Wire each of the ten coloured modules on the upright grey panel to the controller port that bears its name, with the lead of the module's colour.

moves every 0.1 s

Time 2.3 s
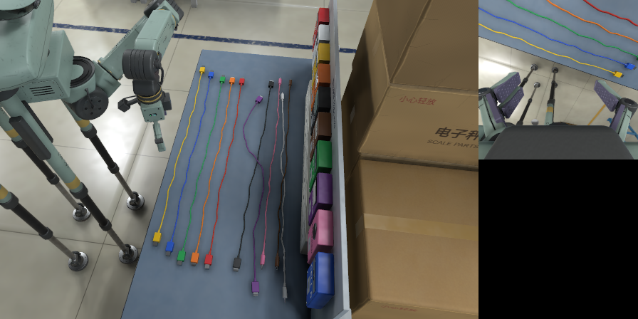C556 R444698406500600500519500402120e443660493

hold
B501501495
B504503482
B508505466
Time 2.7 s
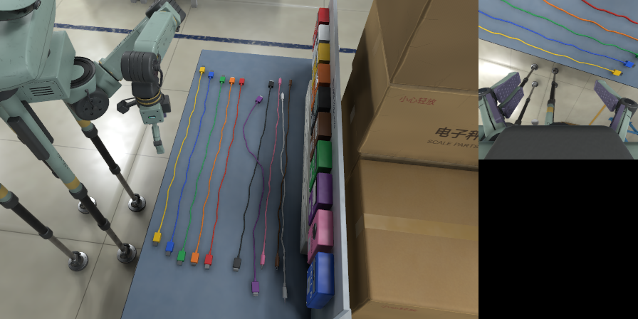C556 R444698402500600500516500401120e445660491

B511507452
B514508442
B515509437
B515509438
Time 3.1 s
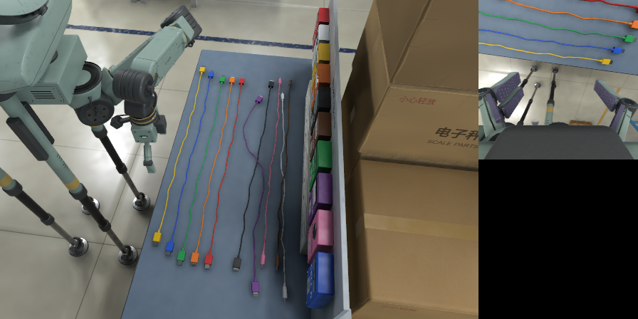C556 R443698388500600500500500400120e458660474

B513508445
B510506456
B506504470
B503502486
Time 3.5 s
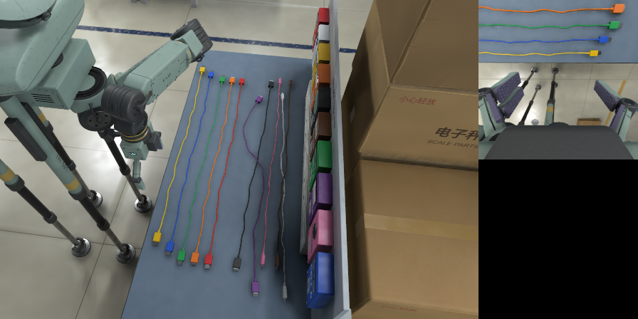C556 R440698376500600500486500401120e467660459

hold
hold
hold
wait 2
R499500500
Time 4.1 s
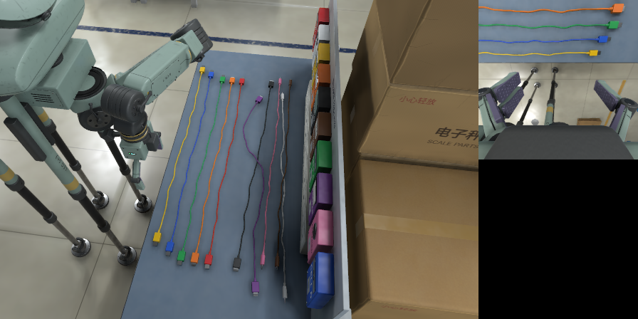C556 R440698375500600500486500401120e467660458

R497501498499498502500
R493502497498496504500
R489503495497494507500e499501505
R485503493496492509500e499502507
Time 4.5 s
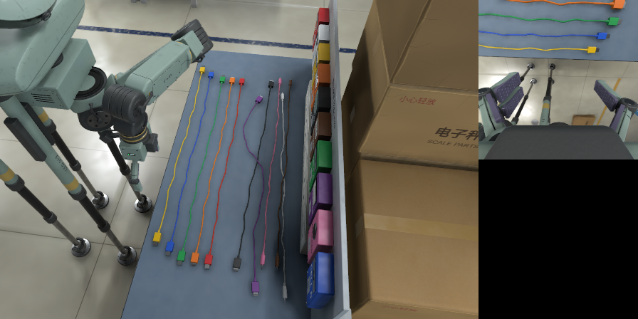C556 R438699374496600498490497400120e467660459

R482503492495490512500e499504508
R479502490494487515500e499506510
R475500487493484517500e498505511
R473497485494482520500e498506512
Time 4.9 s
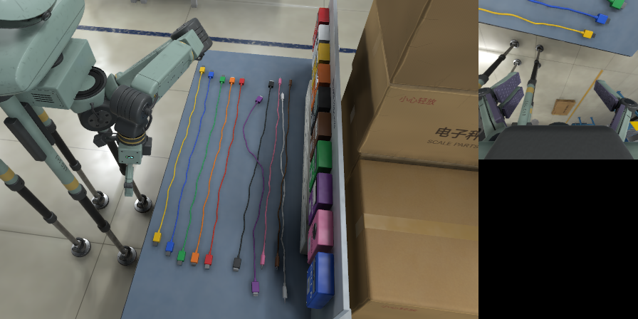C556 R427700369475596486513489401120e466662463

R472492484494480523500e498508513
R472487481494477527500e497509515
R474482479496475529500e497509516
R477477477497472532500e496510516
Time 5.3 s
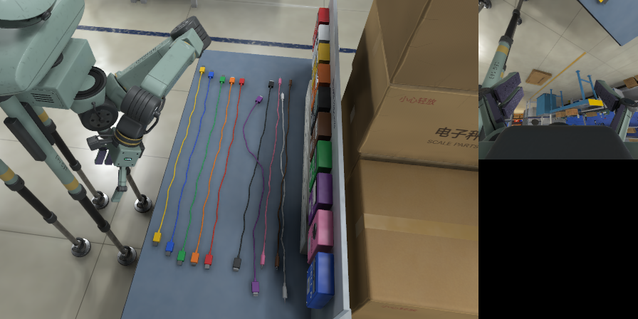C556 R415694361449579466549494413120e465664469

R483471475498471535500e495510518
R491465474499469539500e494512519
R501461474500468542500e494514519
R512459474502467546500e493514520
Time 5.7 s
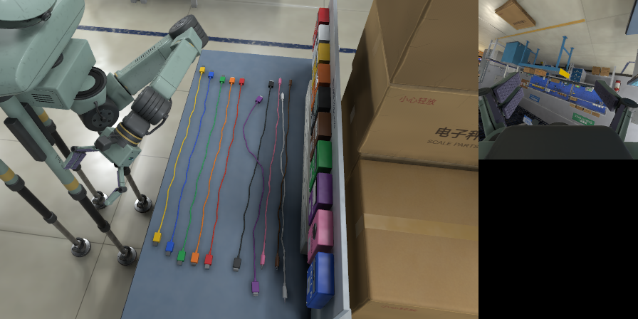C556 R411680350436545438577532444120e462668476

R524459476502468548500e492513520
R537462479503468550500e492514520
R550467483503467552500
R560475489503467554500
